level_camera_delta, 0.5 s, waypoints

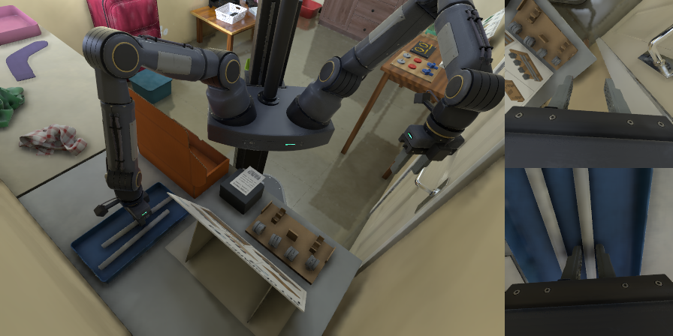R -261 847 458, 0 100 0, -75 0 66, 21. L 442 465 436, 0 100 0, 100 0 9, 46. Base. Camera 868, 10 76 64, 99 -13 0

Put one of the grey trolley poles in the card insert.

R502468499499503499479 L500500500 B500500500
